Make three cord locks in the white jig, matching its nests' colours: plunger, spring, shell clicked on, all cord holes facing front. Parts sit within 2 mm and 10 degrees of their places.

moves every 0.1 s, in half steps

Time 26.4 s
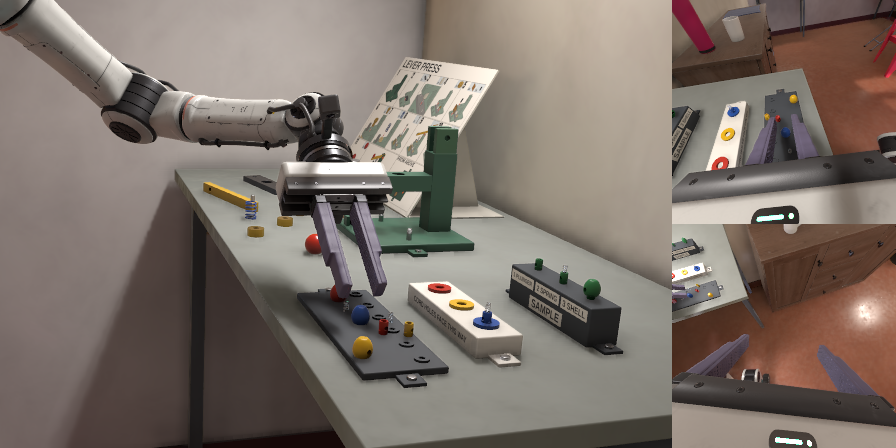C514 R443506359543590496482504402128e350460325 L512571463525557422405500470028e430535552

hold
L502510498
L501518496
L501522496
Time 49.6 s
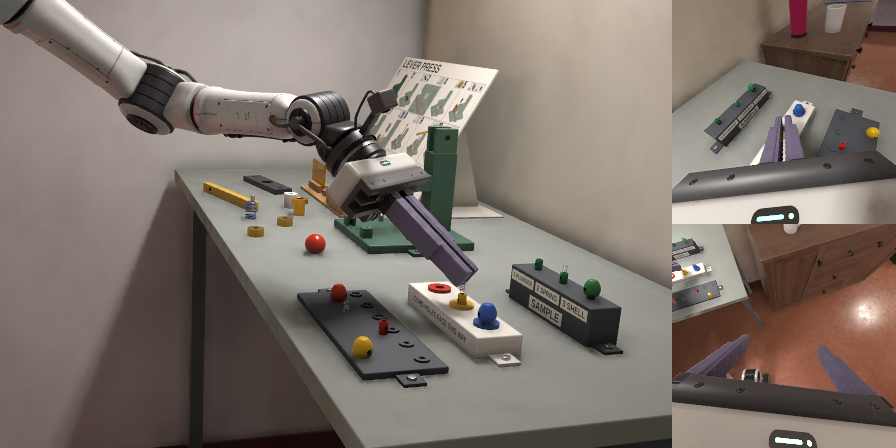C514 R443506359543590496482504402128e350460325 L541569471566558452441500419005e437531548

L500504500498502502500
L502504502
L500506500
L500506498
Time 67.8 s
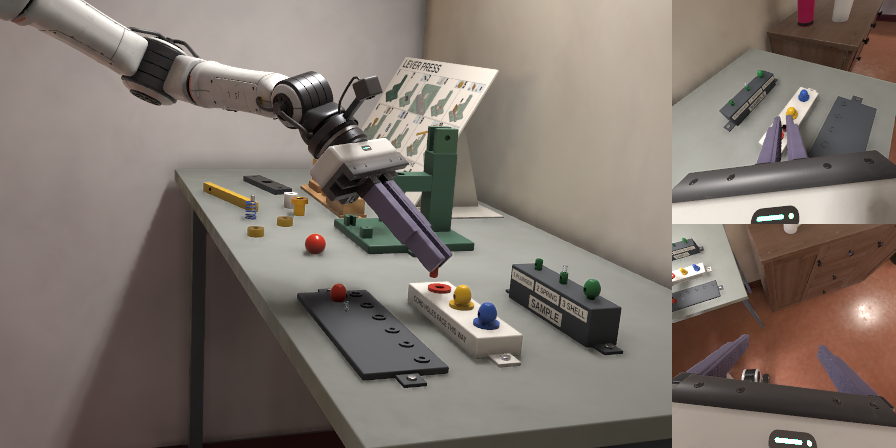C514 R443506359543590496482504402128e350460325 L536568481566563459447500415009e435523559

L515508521500474500500
L510510516500482500500
L506512509500490500500
L503508504
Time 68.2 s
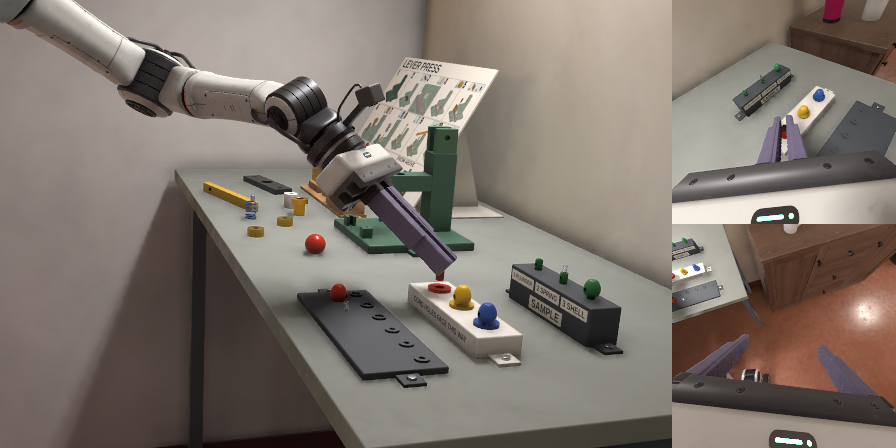C514 R443506359543590496482504402128e350460325 L538570485571563469460500408009e435526556

hold
hold
L500506500e502494502
L500510500
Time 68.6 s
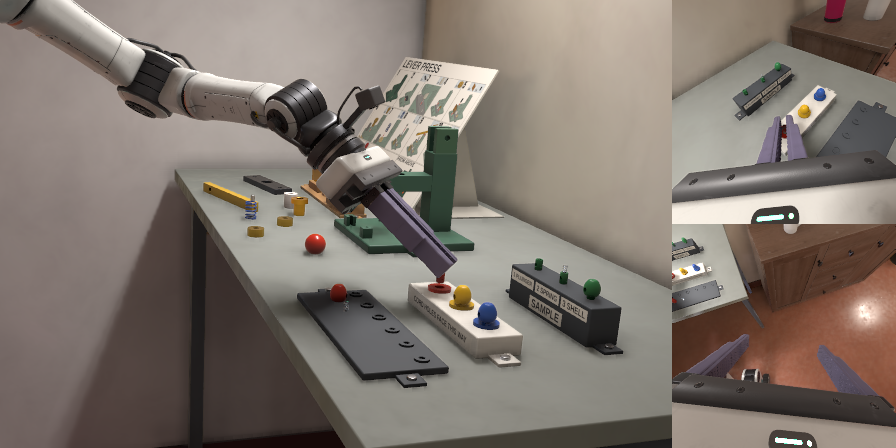C514 R443506359543590496482504402128e350460325 L538571485571563469460500408009e435526556

L500510500
L500510500
L500510500
L500510500
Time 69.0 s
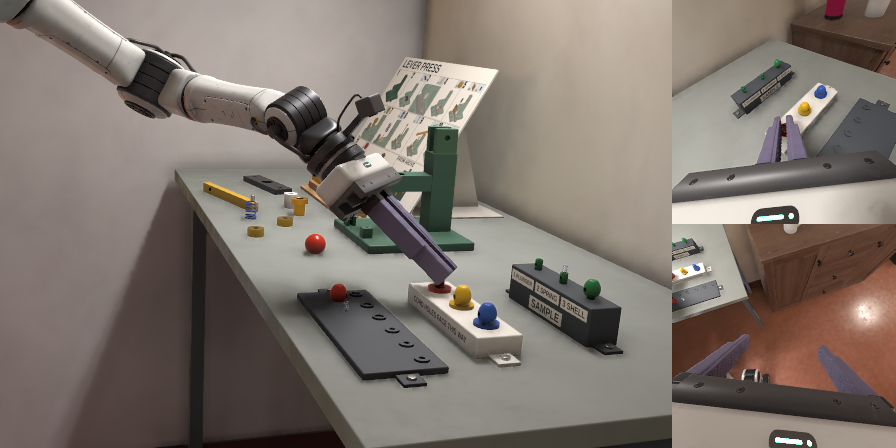C514 R443506359543590496482504402128e350460325 L538573485571563469460500408009e435527556

hold
hold
hold
L500502500500500500500
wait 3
L500502500500500500510
L500502500500500500508
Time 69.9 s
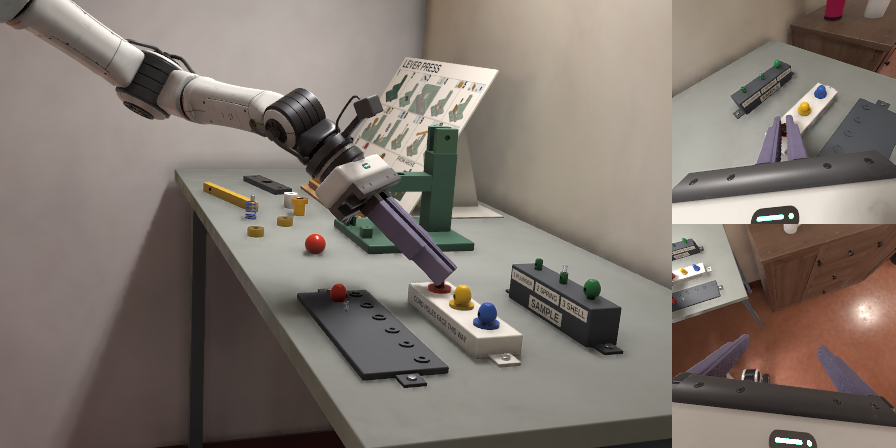C514 R443506359543590496482504402128e350460325 L538573485572562469460500408009e434527556

hold
hold
L502498500
hold
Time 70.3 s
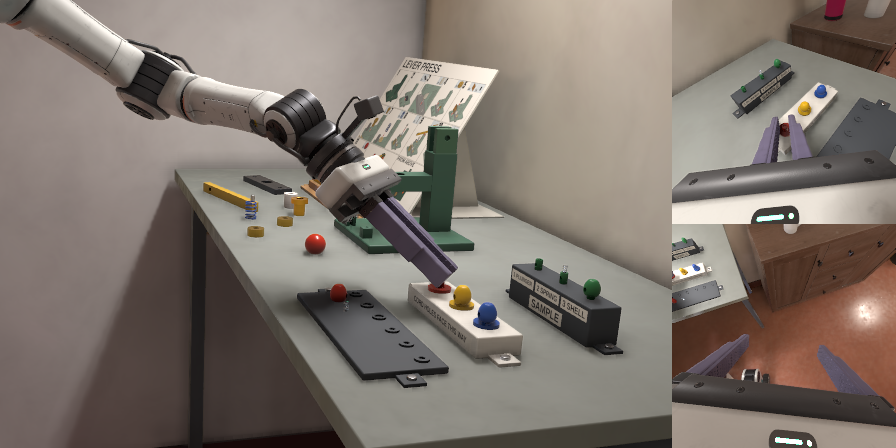C514 R443506359543590496482504402128e350460325 L538573485572562469460500408017e434527556

L498496500500500502500
L492488502
L482476500502506502500
L464464493500516500500
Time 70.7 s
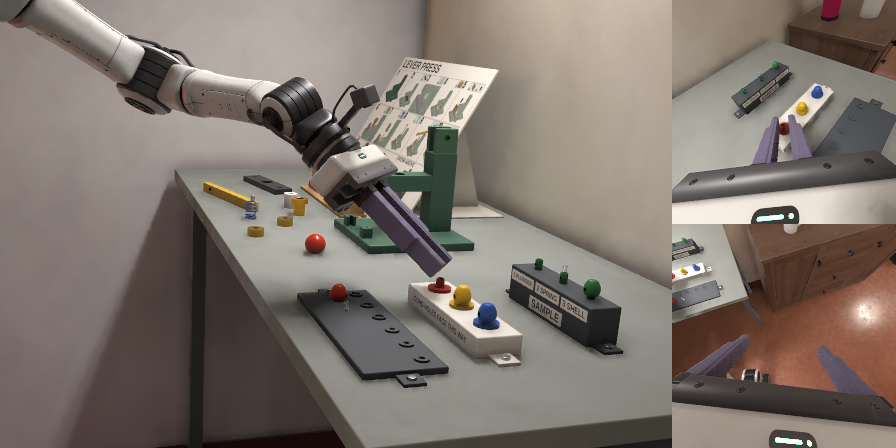C514 R443506359543590496482504402128e350460325 L535569484570563467457500410017e434525558

L450466486500526500500
L445478481500530500500
L444494475500532500500
L445506473500534500500
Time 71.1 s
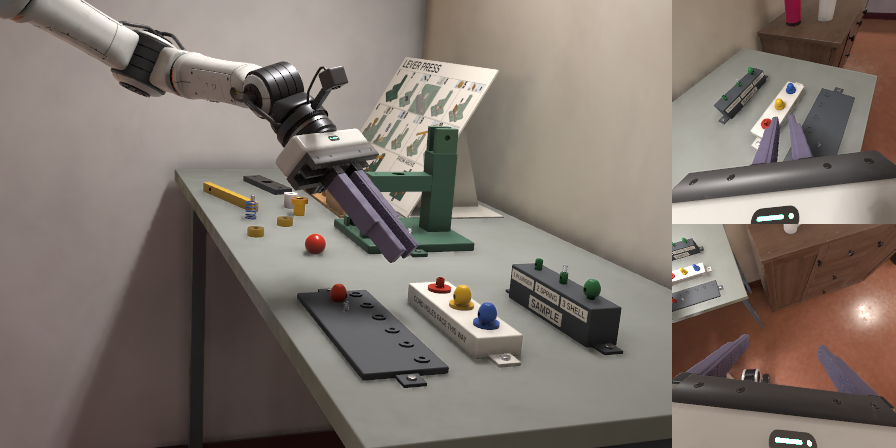C514 R443506359543590496482504402128e350460325 L523566480561563452438500422017e430520565

L448512474500534500500
L448518476500534500500
L452522475498532500500
L459524478498526500500
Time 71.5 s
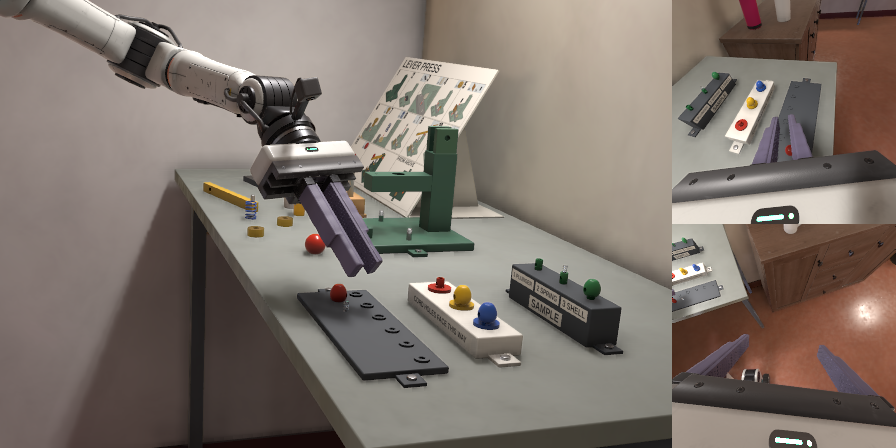C514 R443506359543590496482504402128e350460325 L512570474547563438421500439017e428517568

L470524484500520500500
L481522490500514500500e504500497
L490518492e505498497
L497508496500502500500e504500497
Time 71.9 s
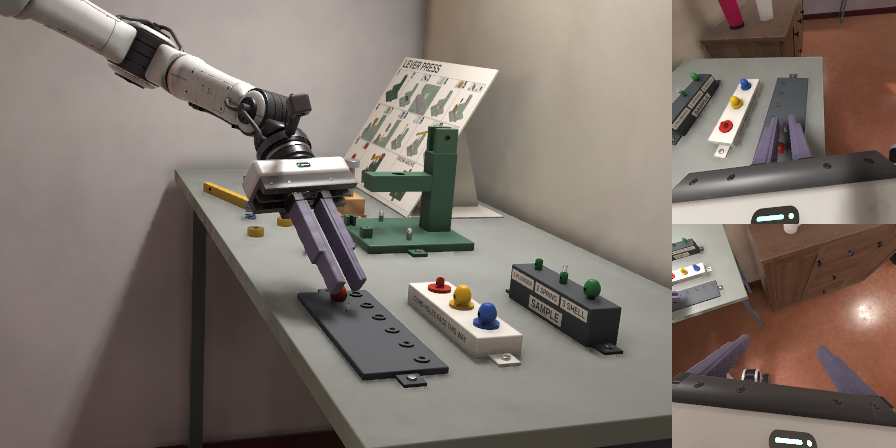C514 R443506359543590496482504402128e350460325 L508574472542563434416500446017e428517568

hold
hold
L502506500
L504512497
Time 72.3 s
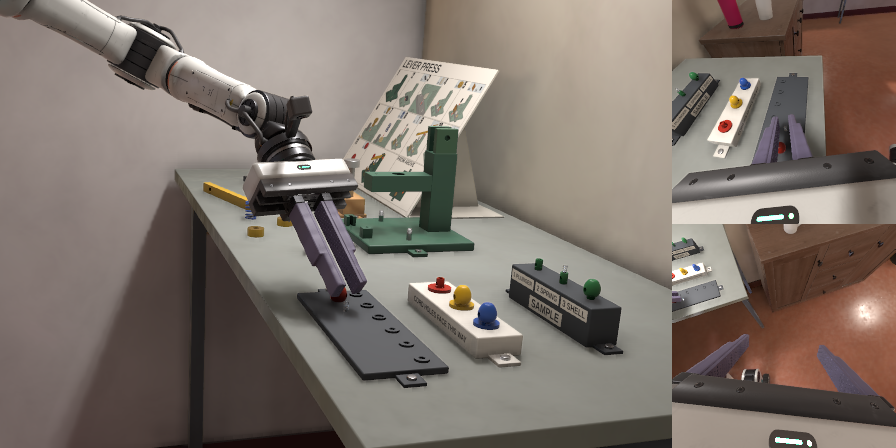C514 R443506359543590496482504402128e350460325 L509575472542563435416500446017e428517568

L502514498
L502514498
L502510500
L500506500
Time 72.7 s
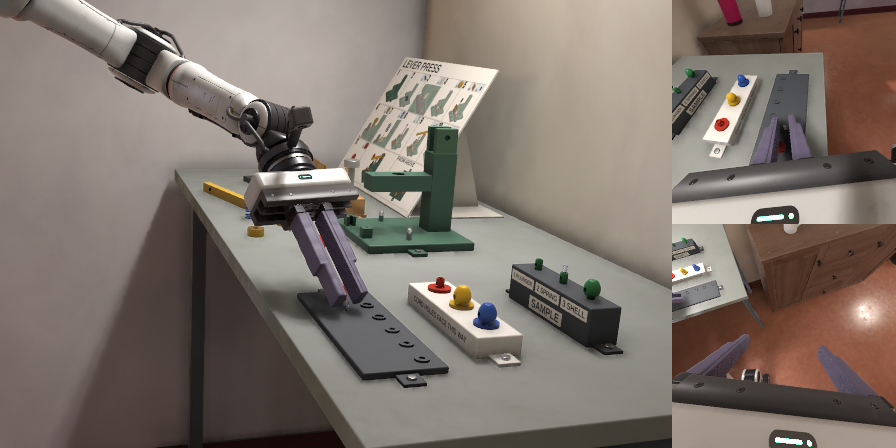C514 R443506359543590496482504402128e350460325 L509577472542563434416500446017e428519567

L500504500
hold
hold
L500498500500500500489
hold
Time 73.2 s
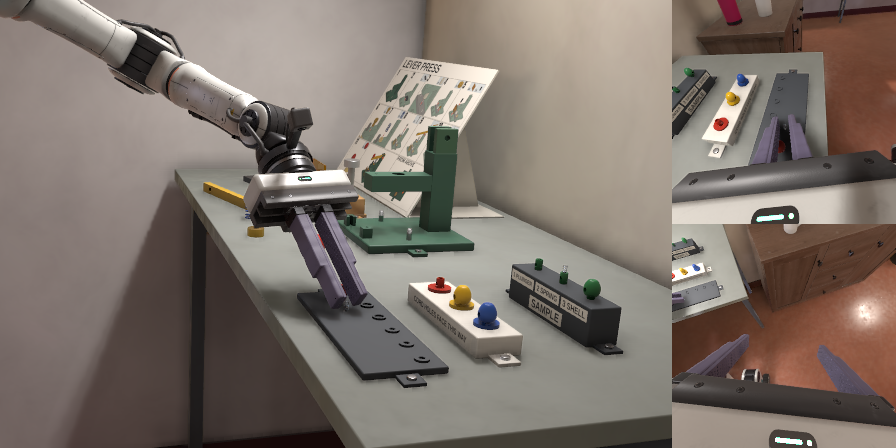C514 R443506359543590496482504402128e350460325 L509578472542563434416500446017e428519567

hold
hold
hold
hold
hold
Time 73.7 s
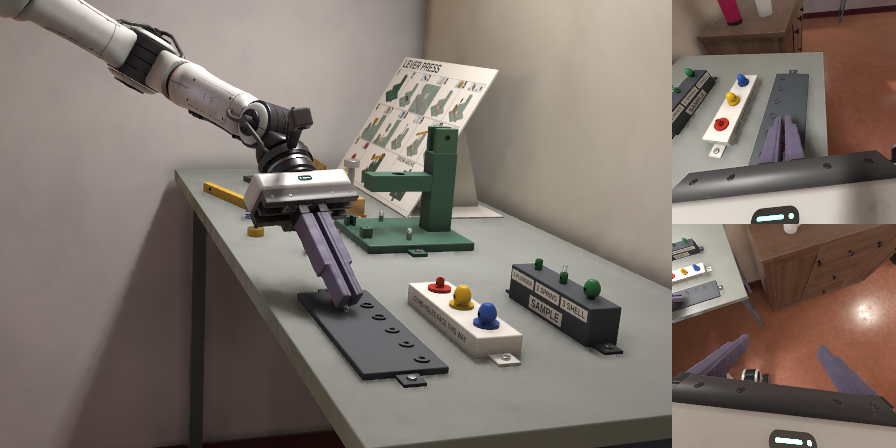C514 R443506359543590496482504402128e350460325 L509577472542563434416500446005e428519567

L500500500500500500497
hold
hold
L500500500500500500508
